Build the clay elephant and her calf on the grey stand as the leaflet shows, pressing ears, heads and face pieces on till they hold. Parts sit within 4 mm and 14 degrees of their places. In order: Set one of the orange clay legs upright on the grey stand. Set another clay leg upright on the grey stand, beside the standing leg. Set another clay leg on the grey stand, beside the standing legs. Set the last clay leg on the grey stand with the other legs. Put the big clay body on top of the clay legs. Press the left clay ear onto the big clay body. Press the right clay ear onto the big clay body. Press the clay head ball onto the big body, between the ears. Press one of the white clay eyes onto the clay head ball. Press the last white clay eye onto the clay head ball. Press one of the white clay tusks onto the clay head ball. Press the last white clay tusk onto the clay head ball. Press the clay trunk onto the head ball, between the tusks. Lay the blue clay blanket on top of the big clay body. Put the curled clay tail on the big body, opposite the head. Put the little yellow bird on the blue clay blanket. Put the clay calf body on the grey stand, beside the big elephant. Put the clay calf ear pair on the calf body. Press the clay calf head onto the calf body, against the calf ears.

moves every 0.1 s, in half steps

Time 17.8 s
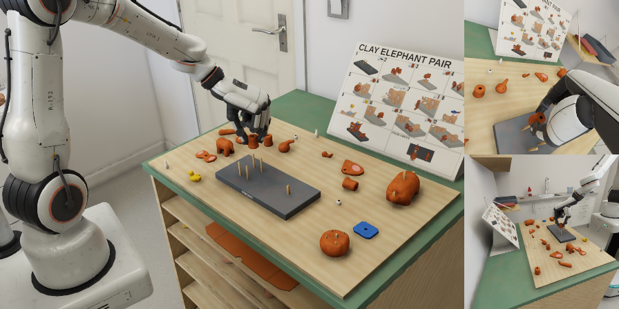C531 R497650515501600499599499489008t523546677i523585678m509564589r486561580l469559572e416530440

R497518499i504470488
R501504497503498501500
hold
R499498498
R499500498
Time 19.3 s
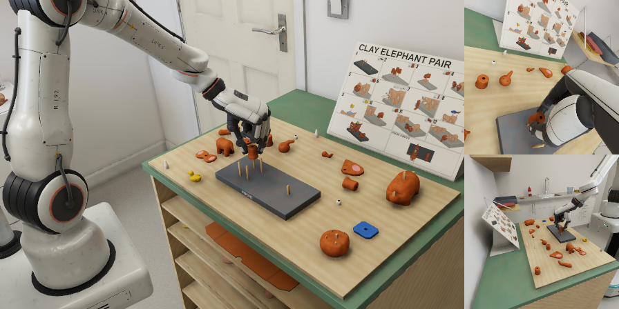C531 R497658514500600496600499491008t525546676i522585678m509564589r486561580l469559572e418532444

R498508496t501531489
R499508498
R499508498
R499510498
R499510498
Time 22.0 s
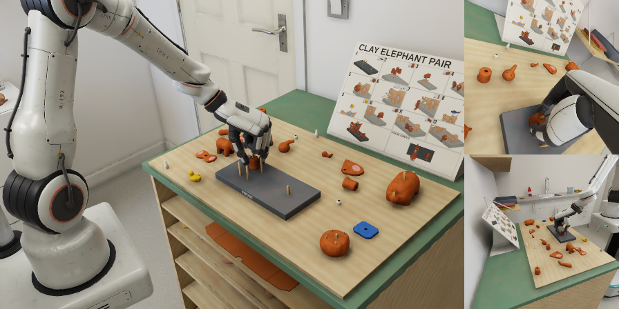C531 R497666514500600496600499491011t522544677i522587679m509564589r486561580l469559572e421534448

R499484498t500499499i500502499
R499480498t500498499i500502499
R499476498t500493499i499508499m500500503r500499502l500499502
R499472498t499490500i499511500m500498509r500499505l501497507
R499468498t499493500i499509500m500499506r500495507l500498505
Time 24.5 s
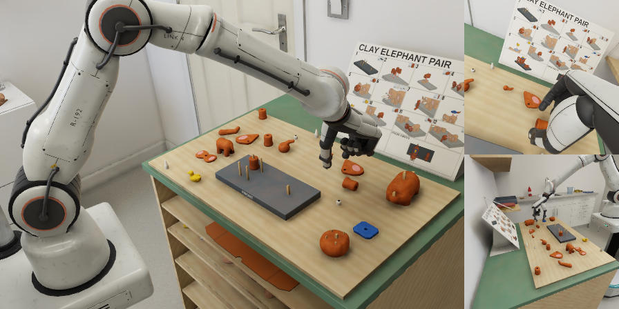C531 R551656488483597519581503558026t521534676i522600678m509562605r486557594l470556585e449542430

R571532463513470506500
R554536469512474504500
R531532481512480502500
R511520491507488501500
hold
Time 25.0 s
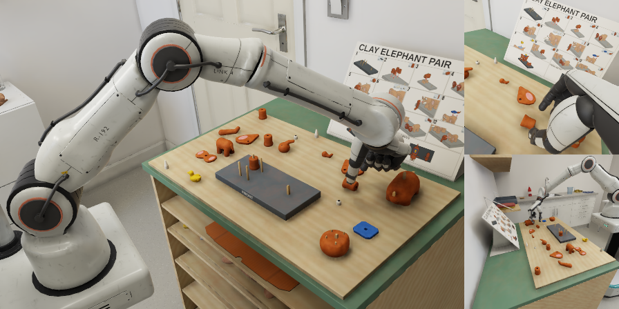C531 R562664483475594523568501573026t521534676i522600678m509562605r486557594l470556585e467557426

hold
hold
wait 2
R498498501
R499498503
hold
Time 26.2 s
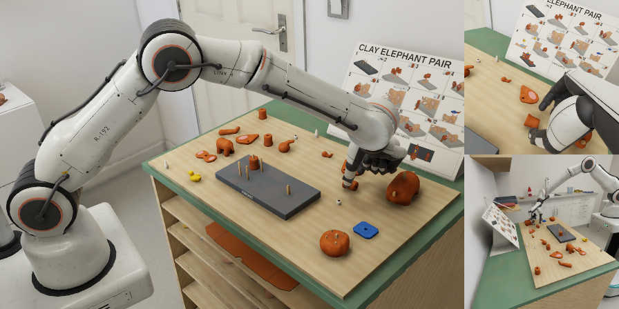C531 R560668485475594523568500573026t521534676i522600678m509562605r486557594l470556585e468558427

R491534506501500497500
R496524502
R498516501
R497506499500500500500
R497500499
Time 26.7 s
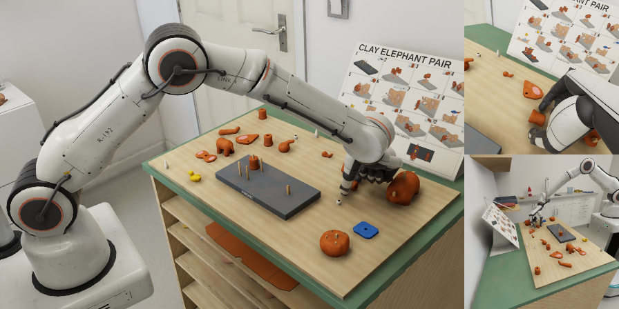C531 R559674486476594523568500573025t521534676i522600678m509562605r486557594l470556585e469560428

Rt500500501
hold
Rt500501501i500498500
Rt500504500i500496500
R498502501t500505500
Rt500506500i500496500
Ri500496500
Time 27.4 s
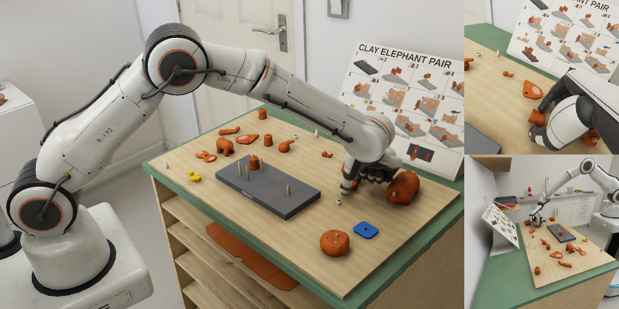C531 R559674486476594523568500573021t522537677i522596678m509562605r486557594l470556585e469560428

Rt500506500i500496500
Rt499506499i499496500
Rt499506499i499496500
Rt499506499i500495500
Ri500495500
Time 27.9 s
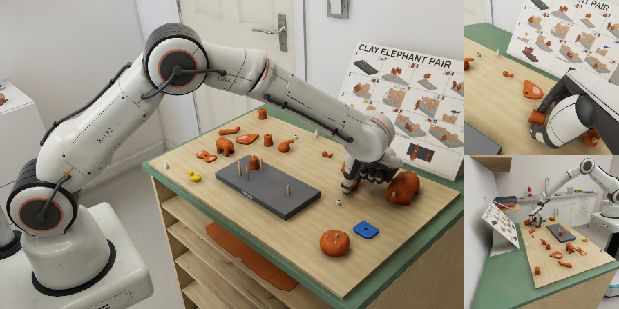C531 R559674486476594523568500573012t522543677i521590678m509562605r486557594l470556585e469560428

Rt499504500i500495500
Rt499500500i500499500
Rt500511497i502489497m500500498r500500498l500500498
Rt502523493i504478492m500499495r500500496l501500496
Rt502531488i505471488r500500496
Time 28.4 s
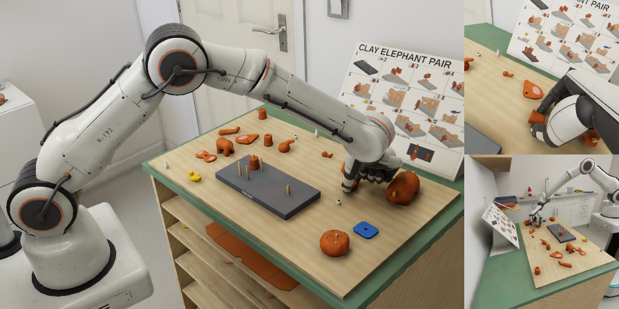C531 R559674486476594523568500573008t522545676i522587678m509562604r486557592l470556583e469560428

R497498499500500500500t502530489m500500495r500500496l501501496
R498486501t502531489i505471489m500500495r500500496l501501496
R496470502496498502500t502527491i505474490r500500496
R486458508483494505500t501520494i503481494m500500496r500501496l500501497
R473456518466492507500t501515496i501485496m500500496r500501496l500501497
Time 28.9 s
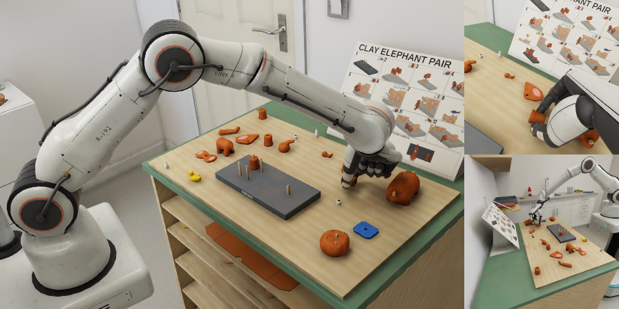C531 R557670486473595517567505574007t521546676i523586678m509562597r486557586l470557577e467558429

R455458527453492506500t502518495i501482494m500500496r499501496l500501497
R441460530448492504500t503522493i503478492m500500496r499501496l500501497
R428462531444492499500t503525492i504475491m500500496l500501497
R419464535439494492500t504528490i505472489m500501497r500502498l500501498
R414466537440496485500t504530489i505471488m500502498r500502498
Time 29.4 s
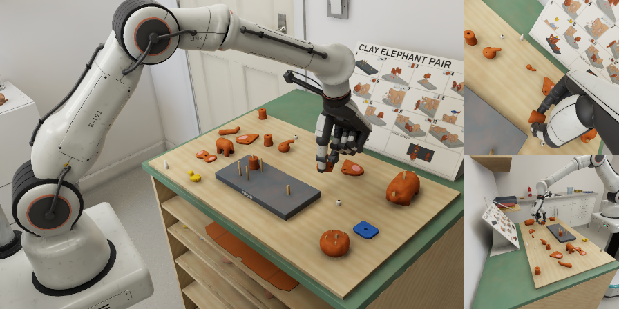C531 R541660491473592471563540566007t522546676i522586678m509562590r486559581l469559573e455549442

R411470536443494476500m500502498
R407474536442490469500r499502499
R402476535446486462500
R401480534452482455500
R399484532460476449500
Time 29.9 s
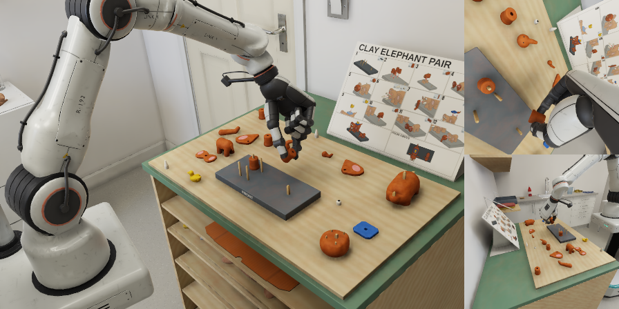C531 R518652498504571430573546550008t522546676i522586678m510564589r485561580l469559572e434541454

R404488528467468446500
R408492522474462448500
R408496518482458449500
R413498514492452454500
R419502509499450460500
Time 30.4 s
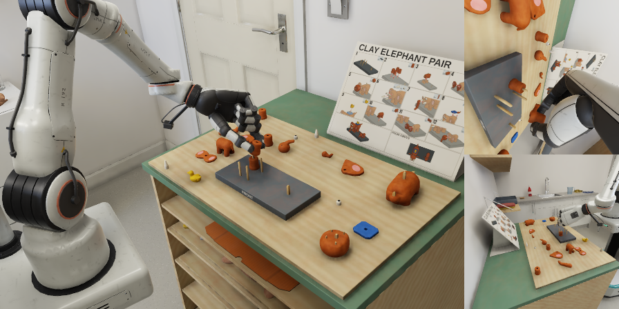C531 R496649504558543431568520571008t522546676i522586678m510564589r485561580l469559572e414536456

R431508504504450466500
R447514502507454474500
R462518498508460484500
R477522496509470490500
R490524496505482496500
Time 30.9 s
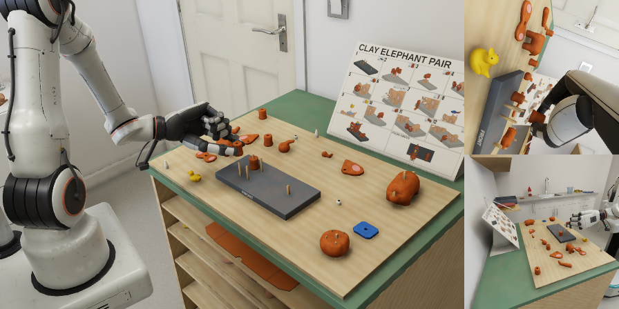C531 R485652507588531464537501593008t522546676i522586678m510564589r485561580l469559572e408534454

R497522497502494499500
R498512496t503529490i505471489
R498504496500500500500t503521493i504478492r500501499l500501499
Rt502514496i503486495m500500499r500501498
Rt502513497i502487496r500501499
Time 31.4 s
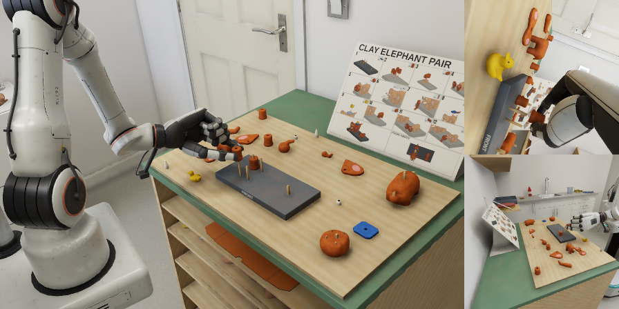C531 R484655507589531467535500594008t523546676i522587678m510564588r485562579l468560572e409536456

hold
Rm500500501
R503498497
hold
hold
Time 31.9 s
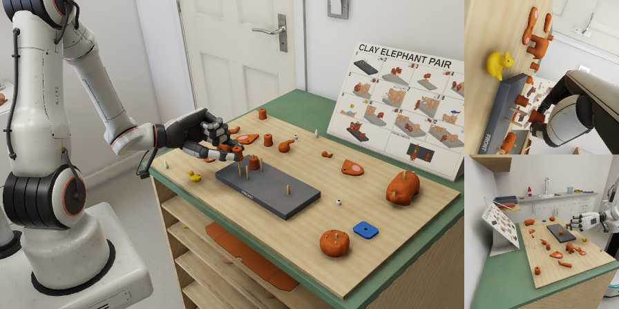C531 R484655507589531467535500594009t523546677i522587678m510564588r486562579l468560571e409535456

hold
R500500496
R501504493497500499500
R503506492
R502508495
R501510497
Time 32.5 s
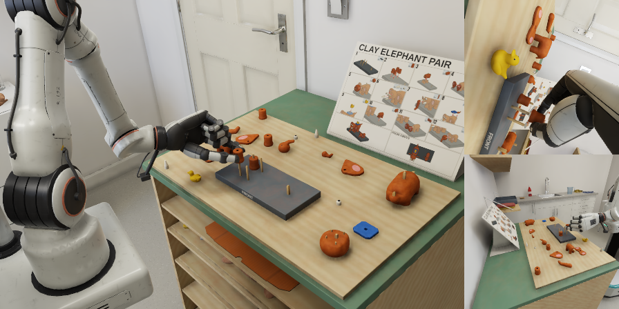C531 R485656506589530467535501594009t523546677i522587678m510564588r486562579l468560571e409536458

R499510498
R501510497
R501510497500498500500
R501510497
R499510498
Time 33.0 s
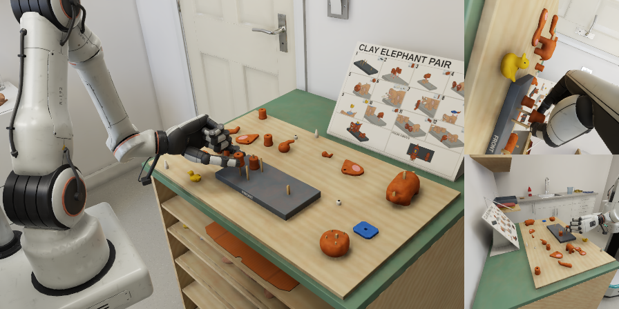C531 R485659506590530467534501594009t523546677i522587678m510564588r486562579l468560571e410538461

R499510498t500513496l501499501
R499508498
R501508497
R501510497
R499512498
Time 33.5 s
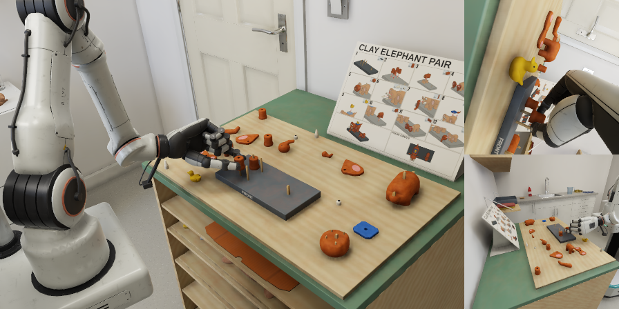C531 R485662506590530467534501594008t522546676i522587678m510564588r486562579l469559572e411540464

R499510498
R499508498
R501510497
R499510498
R499510498
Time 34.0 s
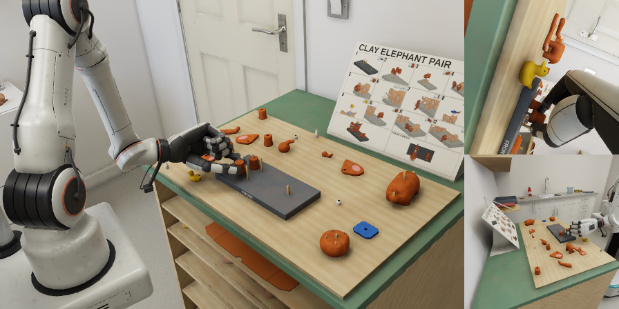C531 R485666506590530467534501594009t522546676i522587678m510564588r486562579l469559572e411542467

R499510498
R501510497
R501510497
R501510497
R499508498
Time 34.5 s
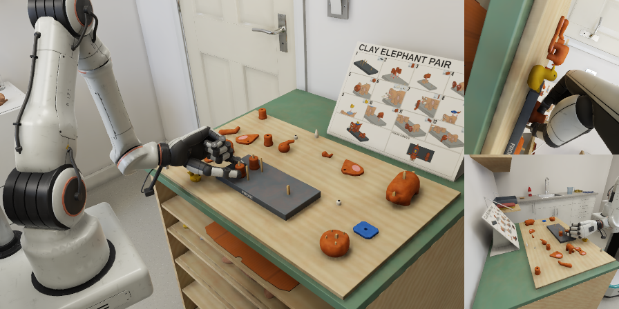C531 R485669506590530467534501594009t522546676i522587678m510564588r486562579l469559572e412544470

Ri502485496
R499498498500500500500t503517495i503482494
Rt504521494i504478493r500499500
R501500497
hold
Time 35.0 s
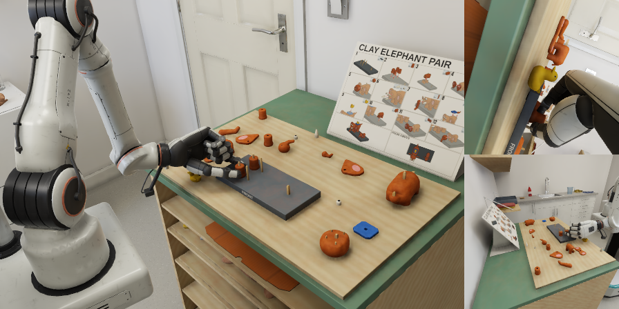C531 R485668506590529467534500594008t522546676i523587678m510564589r486561579l469559572e412545470

Rt502521493
hold
Rt502520494i503479493
Rt501509497i501490497
R501498497t500499500i500499500
R501494497t500499500i500501500
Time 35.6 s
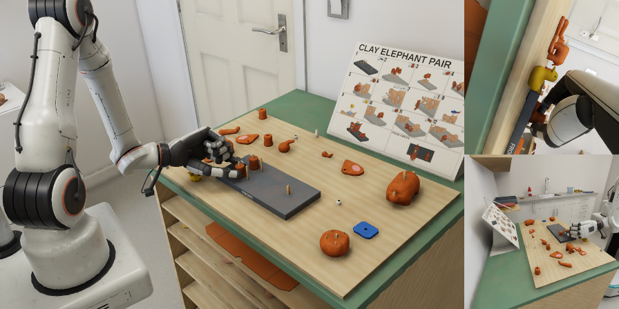C531 R485668506590529467534501594009t522545676i522588678m510564589r486561579l469559572e412544470

R499490498t500499500i500502500
R499486498t500498500i500502500
R501484497t500497500i500503500
R501478497t500494500i500505500m500501504r500499502l500499502
R499474498m500498509r500497509l501497508
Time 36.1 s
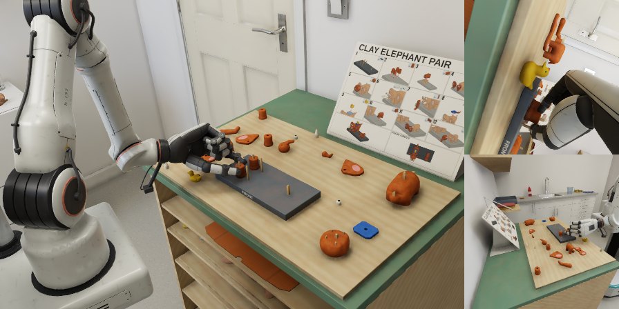C531 R485665506590529467534501594016t522541676i522592678m510564589r486561580l469559573e411542466

R499468498t500497500i499502499m500495509r500498506l501498505
R499466498m499498509r500499504l502497505
R501464497i499500500m499502505r500498505l501498504
R501466497m499502505r500497505
R501474497m500500503
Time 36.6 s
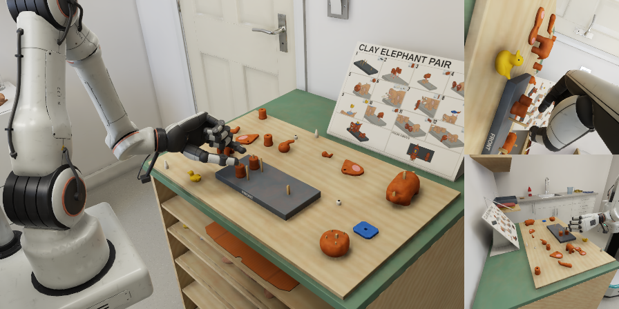C531 R485656506590530467534501594020t522538676i521596678m509563601r486556590l470554582e409536458

Rm500500503r500500503l501501502
R499496498m500500503
Rr500501502l501501502
Rr500501501
Rl500500501 B500505500
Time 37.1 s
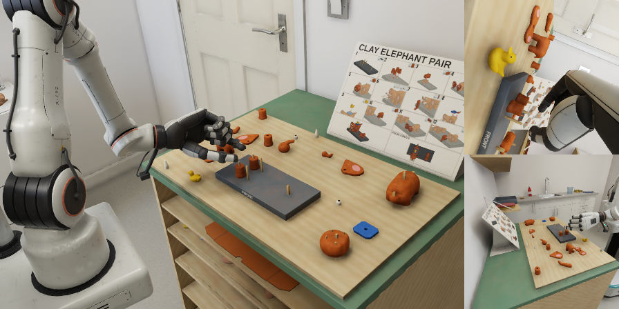C531 R485655506590530467534501594019t522538676i521595678m509562605r486557593l470555584e409535456

B500516500
B499532500
B498545500
B498553500
B498555500
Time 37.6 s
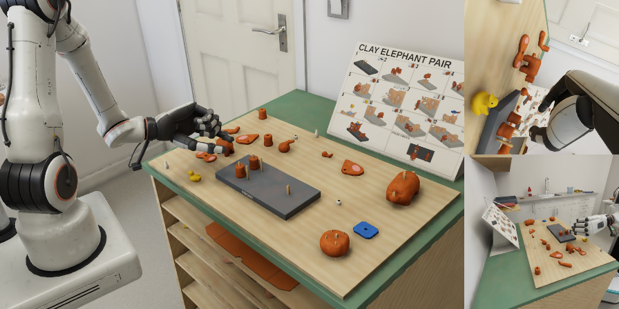C531 R475655522590530467534501594019t522538676i521595678m509562605r486557594l470555584e399535472

B499552500
B499544500
B499532500
B499515500
hold
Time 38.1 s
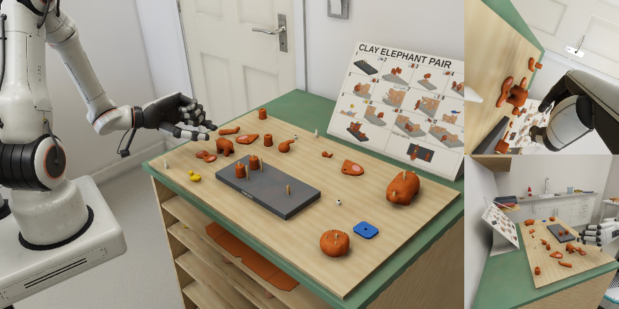C531 R464655539590529467534501594019t522538676i521595678m509562605r486557594l470555584e388535489

hold
Rm499500500
Ri501499500
hold
hold
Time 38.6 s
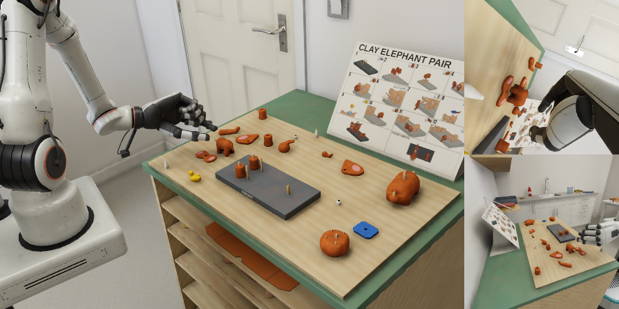C531 R464655539590529467534501594019t522538676i522595678m508562605r486557594l470555584e389535489

R509484507508506510500t500499500i500501499
R519468520517512521500t500496500i500504499
R537464543525518531500i500504500
R554468564531520535500
R568476583532522537500
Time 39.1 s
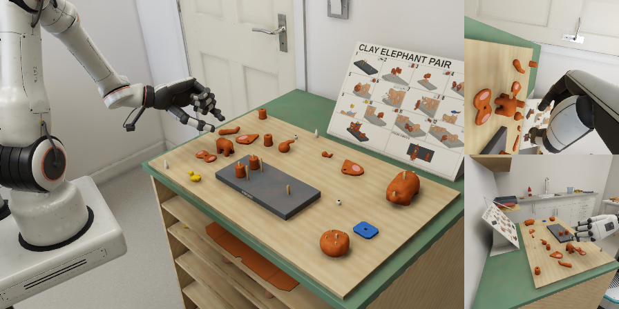C531 R471650548577552463546494588024t521535676i523598678m508562605r486557594l470555584e390532481

R575484590535522538500i499500500
R580492595535522540500
R580496591535522538500
R580502591536522535500
R579508589536520535500i499500500m501500500
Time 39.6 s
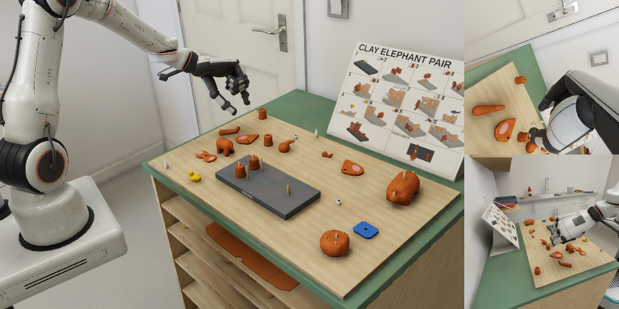C531 R491651574543585469569491572025t522534676i522598678m508562605r486557594l470555584e402539490

R576514581536520535500
R574516576535520533500
R563522565534518530500
R551528552531518528500
R536530531527516524500
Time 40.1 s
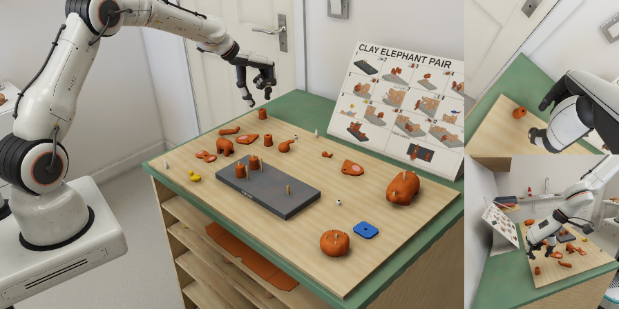C531 R507657595509599490583498555025t522534676i522599678m509562605r486557594l470555584e419554501

R523528514522512517500
R510516503515506509500
R501506497506502504500
hold
hold
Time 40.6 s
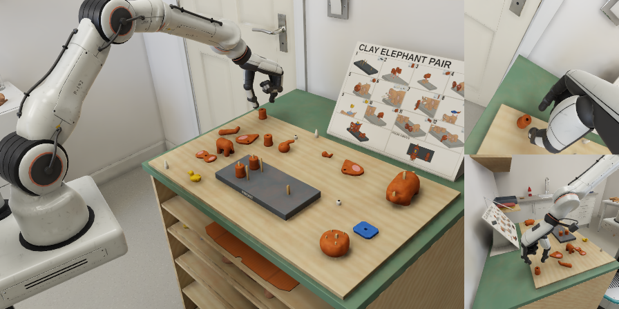C531 R509661598500600500587500550025t522534676i522599678m509562605r486557594l470555584e423558502

hold
hold
hold
R497500497
hold
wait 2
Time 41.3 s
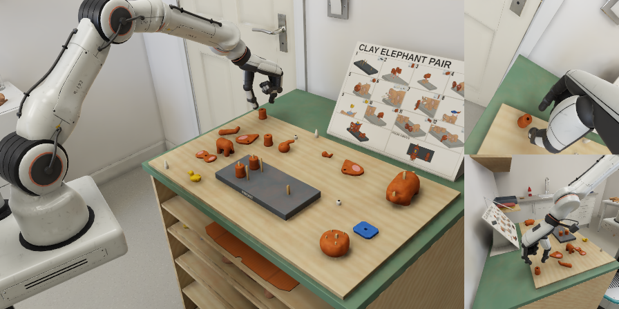C531 R509662598500600500587500550025t522534676i522599678m509562605r486557594l470555584e423558502

R492518507
R488538518
R489544515
R496530506
R497520499
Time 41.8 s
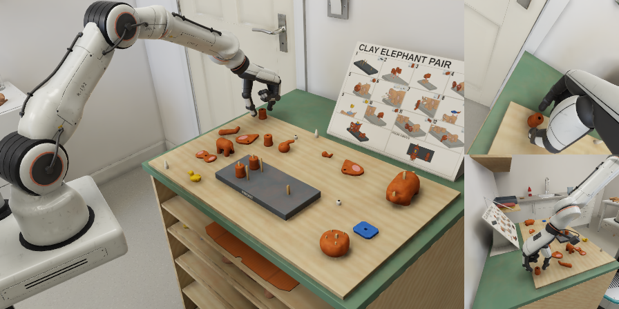C531 R507671601500600500587500550025t522534676i522599678m509562605r486557594l470555584e424562505

R499512498
R499506498
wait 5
R499496498
hold
hold
hold
